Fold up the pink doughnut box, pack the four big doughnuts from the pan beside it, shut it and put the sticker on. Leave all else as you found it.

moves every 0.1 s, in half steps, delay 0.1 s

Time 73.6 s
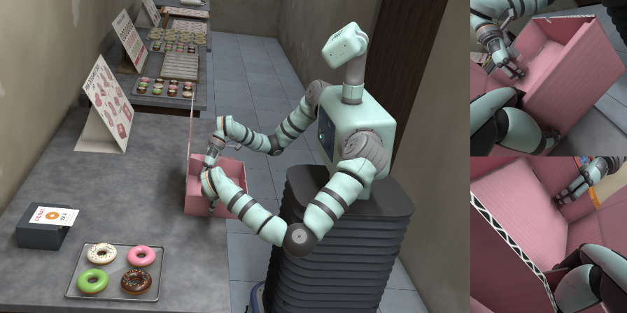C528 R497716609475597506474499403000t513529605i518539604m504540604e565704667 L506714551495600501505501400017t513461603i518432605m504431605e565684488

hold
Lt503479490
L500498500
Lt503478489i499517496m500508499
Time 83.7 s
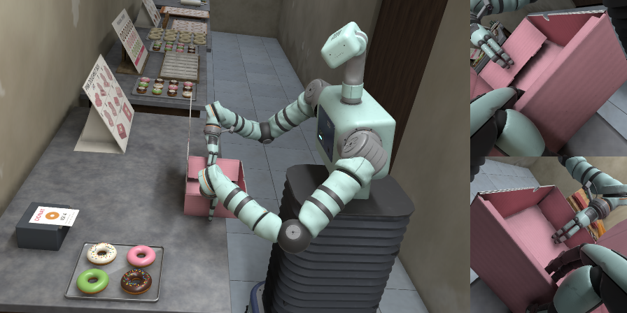C528 R501708613491599494507494400040t513516605i518570605m503569605e555695675 L506716555500600497505497400066t513495605i518420605m503413604e562684491

R499516506506500495500t500504500i499500500 Lt500495500m500514501
R499512506505500496500t500504500i499500500 Lt500496500i500512500m500513501
R500508503t500503500i500500499m501500500 Lm500512500
R500508503t500503500i501500500 Lm500512500
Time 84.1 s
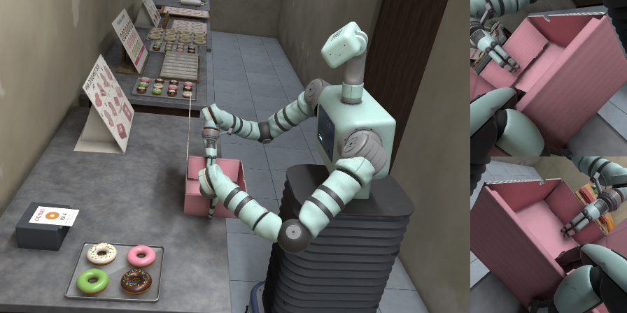C528 R501711614495600498507499400036t513521605i517570605m503569605e555694675 L506716555500600498505498400048t513486605i518428606m503423605e562684491

R501506504t500503500 Li500504500m500512500
R501506504t500503500m500500501 Lm500505500
R501506504t500503500 Lm500505500
R501504504 Lm500503500
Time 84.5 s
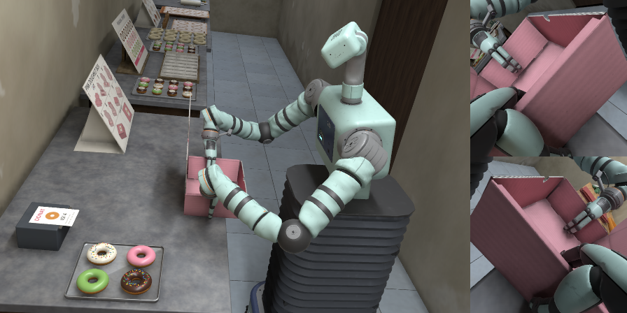C528 R501713615495600498507499400034t513524605i518571605m504571605e555695676 L506716555500600497505497400040t513484605i518430606m503434605e562684491

R501502504t500502500m500499500
R501500504t500503500i499500500
R499498506 Lt500499500i499500500
Rt500503500 Lt500495499i499503500m500502500
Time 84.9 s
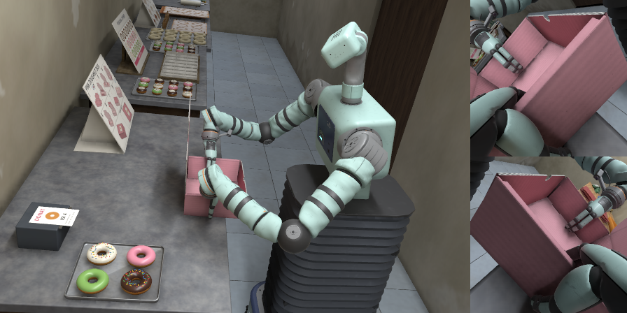C528 R501714616495600498507499400032t513527605i518572605m504572606e556695676 L506716555500600497505497400038t513484605i518429606m503437605e562684491

R501498504t500503500m500499500 Lt501489497i499507499m500503499
Rm500500499 Lt501483496i499512499m500506499
Rt499503500i501500500 Lt501488497m500504499
R500498500t499503500 Lt499509502i500509501m500497501
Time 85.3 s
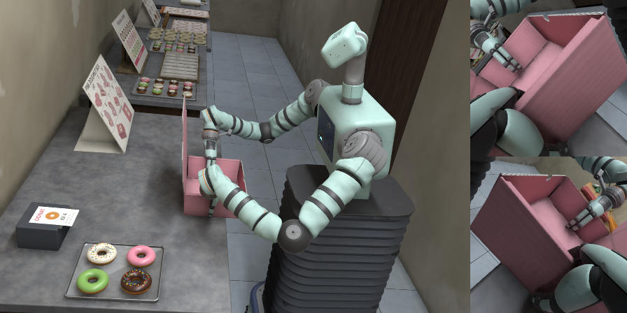C528 R501714617495600499507499400030t513530605i517573605m504573606e556695677 L506716555500600497505497400028t513475603i518429605m503440604e562684491

Rt500503500m499500500 Lt499512502i500510500
Rt500503500i500499500 Lt499513502i500511500
Rt500504500 Lt500505500i500512499
Rt500502499i499497500m500498500 Lt501500500i500513499
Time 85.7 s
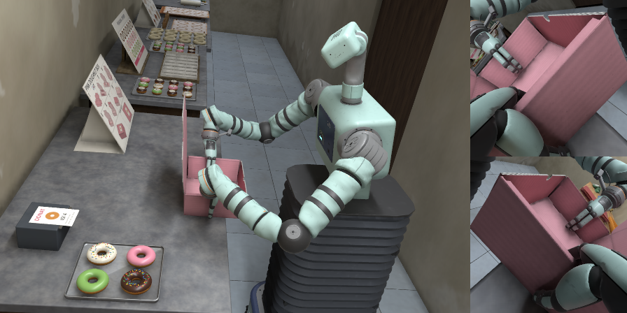C528 R501714617495600499507499400028t513534605i518574605m503574605e556695677 L506716555500600497505497400038t512485605i518431605m503438605e562684491

Rt502513494i499489500m501494499 Li500514499
Rt503522488i499481499m501490499 Lt500498500i500514499
Rt503525486i500479498m500489499 Lt500499500i500514499
hold
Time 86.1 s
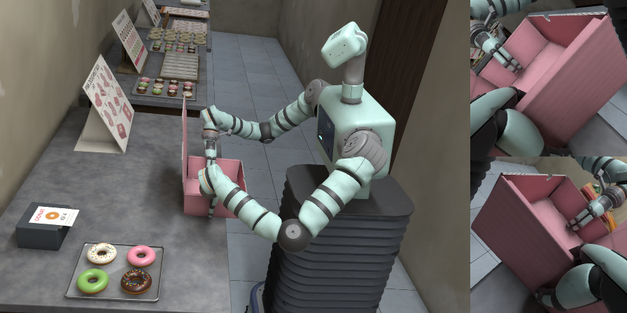C528 R501714617495600499507499400023t513537603i517572605m504573605e556695677 L506716555500600497505497400036t513485605i518435606m503438605e562684491

Li499511498
hold
Li499508498
Li500499500
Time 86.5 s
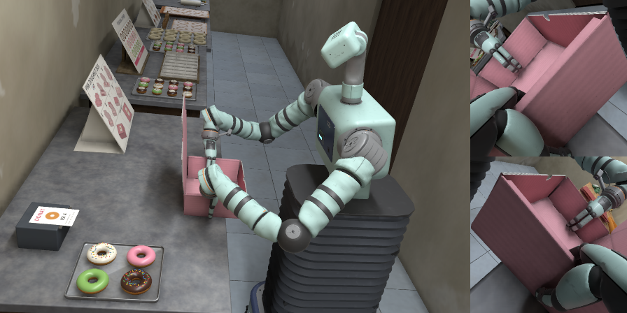C528 R501714617495600498507499400022t513537603i518571606m503571605e556695677 L506716555500600497505497400031t513484605i518445604m503437605e562684491

Li500492501
R502496496 Li500491502m500501501
Li500493501
Li500493501
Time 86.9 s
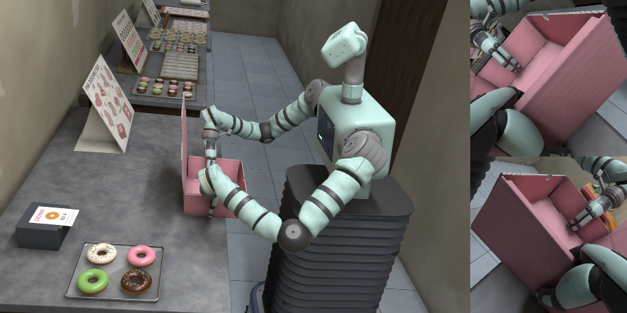C528 R501714617495600498507499400021t513537603i518570606m503570605e556695677 L506716555500600497505497400032t513484605i517443604m503436604e562684491

Li501492501m500502501
Li501492501m500502502
Li501492501
R502498499 Li500493501
